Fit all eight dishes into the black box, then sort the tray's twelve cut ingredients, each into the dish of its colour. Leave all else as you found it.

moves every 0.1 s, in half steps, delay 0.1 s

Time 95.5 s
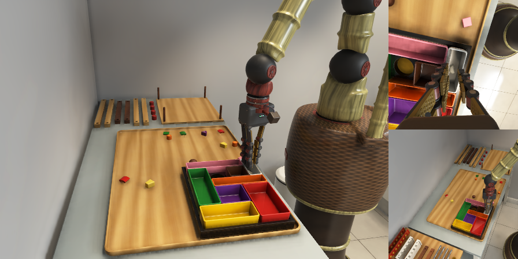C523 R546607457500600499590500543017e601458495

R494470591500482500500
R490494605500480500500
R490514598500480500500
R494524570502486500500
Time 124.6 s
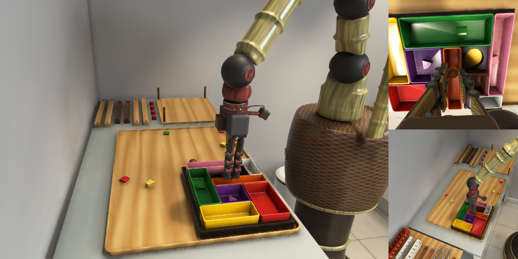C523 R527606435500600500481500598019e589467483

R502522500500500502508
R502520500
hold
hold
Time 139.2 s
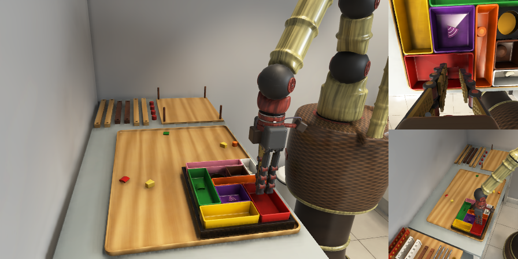C523 R548609422500600499482500598023e599466477

R502532502
R503526503
R502514500
R502506500498500502507
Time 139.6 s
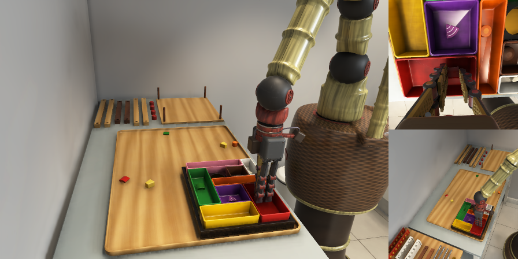C523 R548616422500600500482500598023e596469475

hold
R503498503500500500500
hold
hold
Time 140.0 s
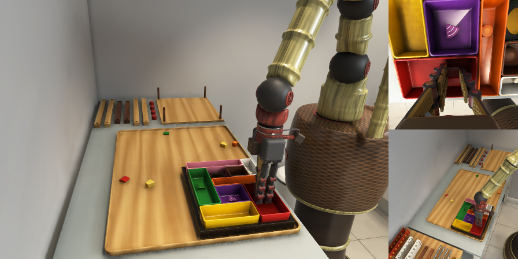C523 R548617422499600499482501598023e596470475

hold
hold
hold
R502482502
R502466502
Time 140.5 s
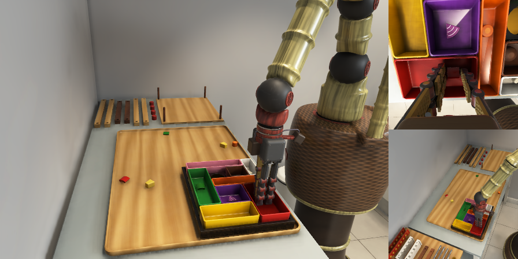C523 R548616422500600499482501598030e596469475

R502452500
R503448507500500500504
R500452527500500498500
R498460555501500496500
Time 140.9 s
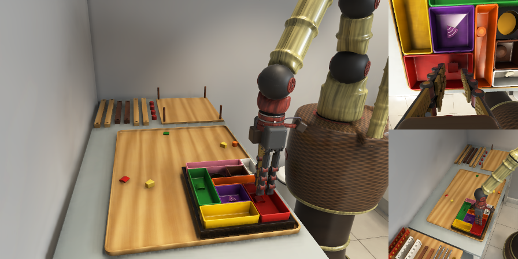C523 R548608423499600499482501598030e599465478

R494470591502500492500
R491478619503500488500
R490488633503500486500
R492494636504500484500
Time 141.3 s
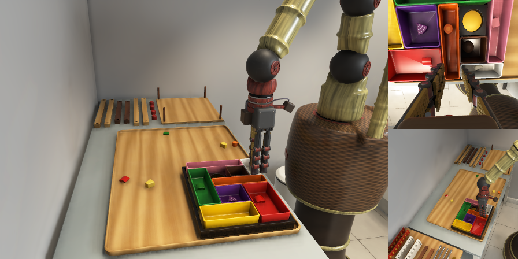C523 R545602446507600500481501598034e599459492

R492498636506500485500
R492502636506500485500
R492504636506500485500
R492508636506500485500
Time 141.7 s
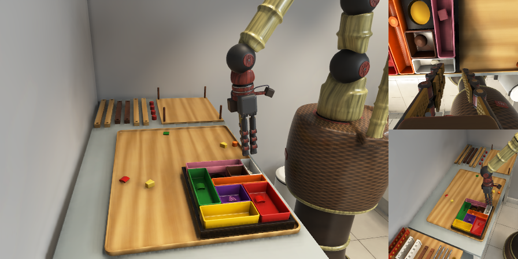C523 R544603470516599501482502598034e597458500

R490510635506500485500
R490514635505500487500
R492516625505500489500
R493518611506500491500
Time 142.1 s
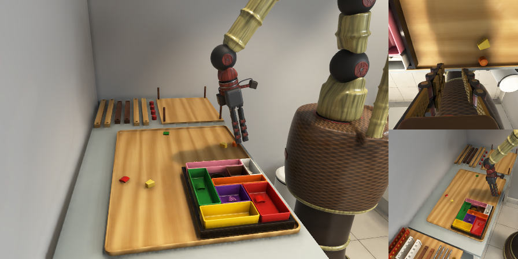C523 R541606498527596503482502598034e590459510

R495516583
R496514554
R498506526
hold
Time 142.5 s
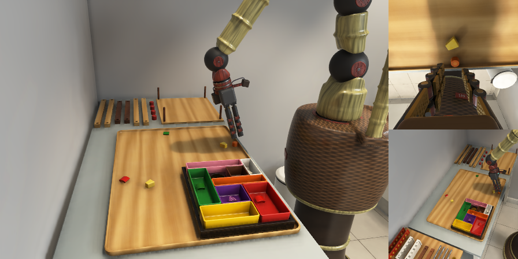C523 R540609513530595505483501598034e585462518

hold
R502498500500500498500
hold
R502498502500500500500
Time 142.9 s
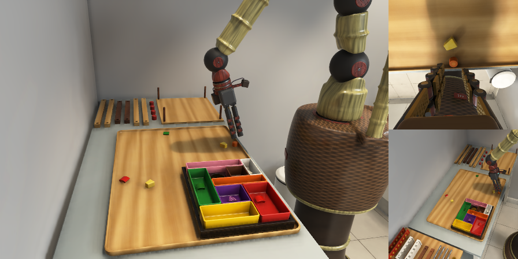C523 R540610513530595505482500598034e584462517

R503500503
R506514501
R508530502
R506536501
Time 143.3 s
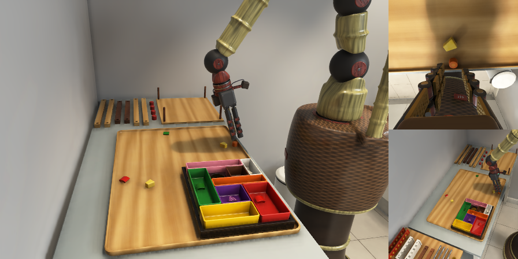C523 R540613513530595505482500598034e582464517

R502532500
R502522500
R503512503
hold
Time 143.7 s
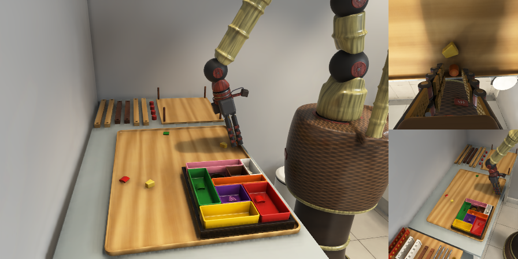C523 R540618513530595505482500598034e579467517

hold
R502496500
R502498500500500500483
hold
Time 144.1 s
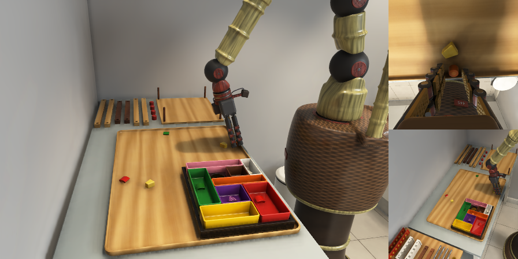C523 R541619513530595505482500598034e579467517

hold
hold
hold
hold
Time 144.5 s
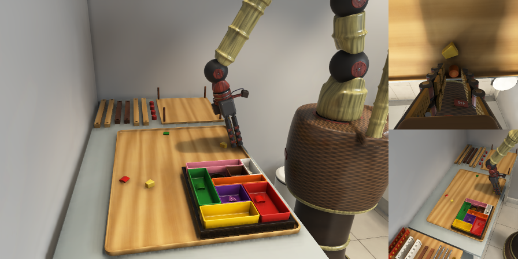C523 R541619513530595505482500598028e579467517

hold
hold
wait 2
R502474500
R501450494
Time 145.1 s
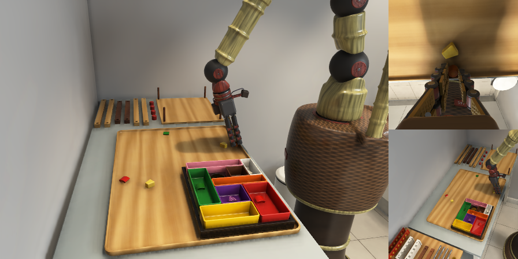C523 R541619513530595505482500598019e579467517

R501430467499500504500
R506428438499500506500
R503438404498498510500
R504456386497500514500
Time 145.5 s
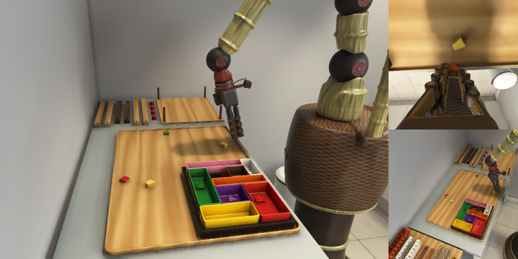C523 R541607507528596505482500598019e588460515

R504474376496500516500
R504484374496500518500
R504492374494500517500
R504496374494500517500
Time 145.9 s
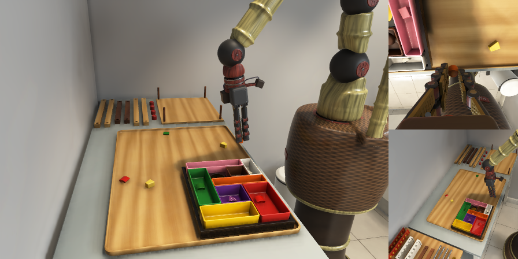C523 R541600478515599504482499598019e597456503

R505504372494500517500
R505508372494500517500
R504514382495500513500
R503516398493500511500
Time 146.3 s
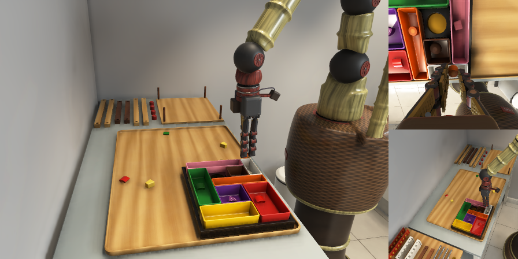C523 R542601455505600502481499598019e599458495

R502516427494500507500
R502514455
R503508480498500502500
hold
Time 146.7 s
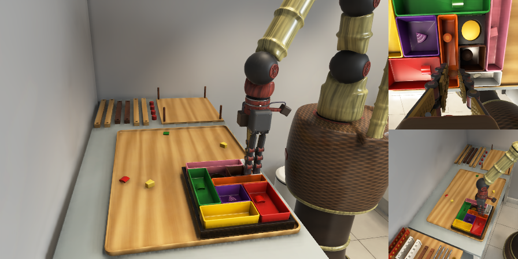C523 R542605438500600500481500598019e598461487

hold
hold
R502512500
R502526500500500500508
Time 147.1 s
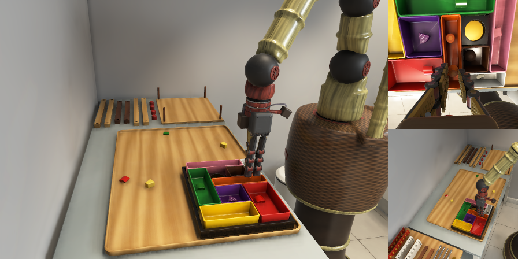C523 R542605437500600500481500598019e598462486

R504522501
R502506500
hold
hold
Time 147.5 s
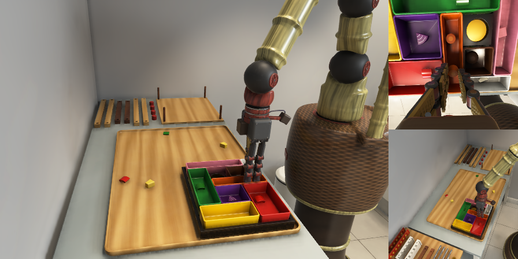C523 R542610437500600500481500598020e597464485

hold
hold
hold
R500480516
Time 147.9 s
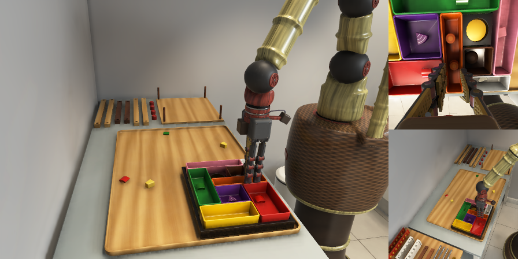C523 R542610437500600500481500598027e596464485

R498464536500496502511
R492462572500488502500
R486472606500480500500
R481484627500476498500
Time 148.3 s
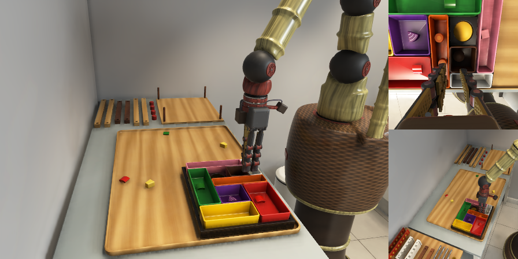C523 R540604450499600499474501597027e600459494

R480492633500472498500
R481500635502470500500
R481504635502470500500
R481508635502470500500
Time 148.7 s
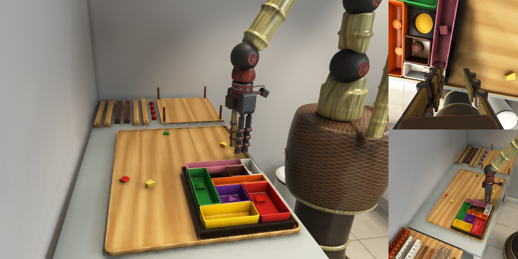C523 R536604478500600498455501589038e600456506

R481512635502472500500
R481516627504476501500
R484520613504480501500
R489520582502486500500
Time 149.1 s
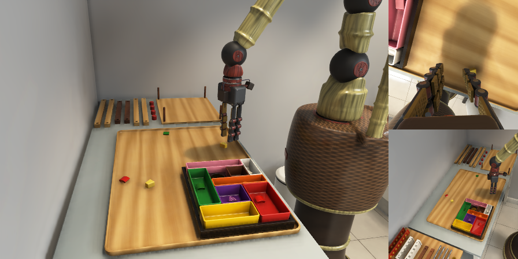C523 R532607504500600499440501580038e596457516

R494516554
R498508526
hold
hold
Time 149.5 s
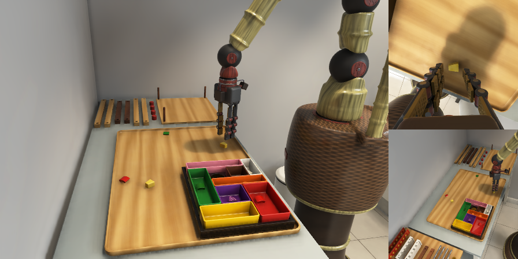C523 R531610511500600499438501578038e594458519

hold
R502514502
R503532503
R503542503502500500500
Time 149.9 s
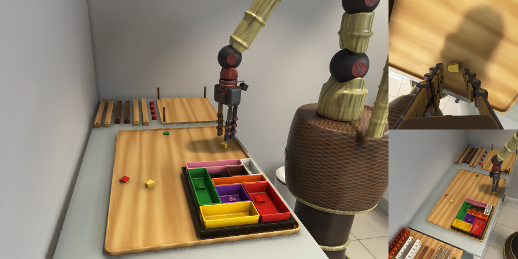C523 R531613511500600500438500578038e592459518

R504538501
R502528500
R502514500
R502504502
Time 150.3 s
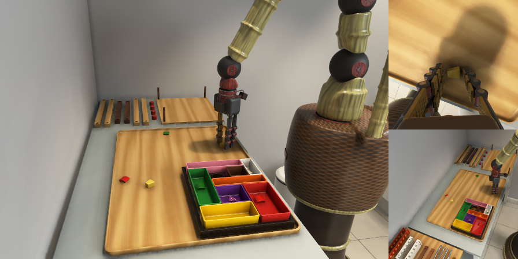C523 R531620511500600501438499578038e588463517

hold
hold
R502496500500500500483
hold
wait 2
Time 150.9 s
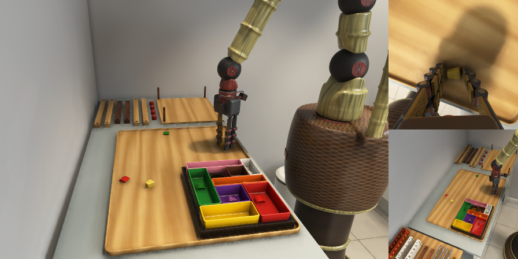C523 R531620511500600501438499578038e587463517

hold
hold
hold
hold
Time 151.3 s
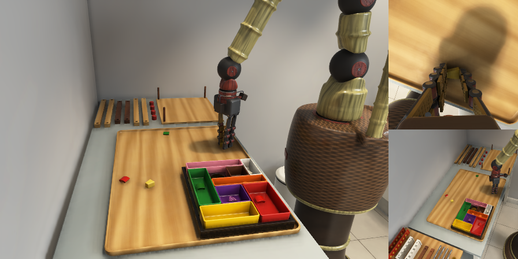C523 R531620511500600501438499578024e587463517

hold
hold
R502474500
R502450492500498500500
R501432461500492502500
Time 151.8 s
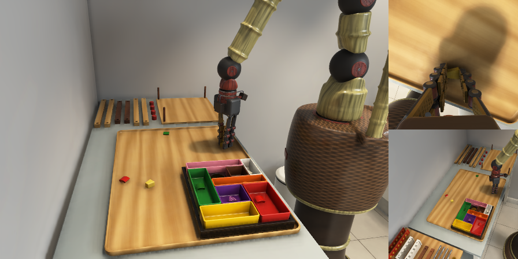C523 R531617510500600501438499578023e591461517

R502434427500484500500
R501446396500474500500
R501462379498464500500
R501474371498458498500
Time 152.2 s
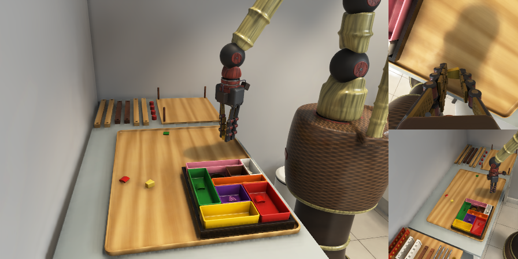C523 R531606497499600501430499571023e596457513

R501480369498456498500
R502486367498456500500
R502492367498456500500
R502494367496456499500
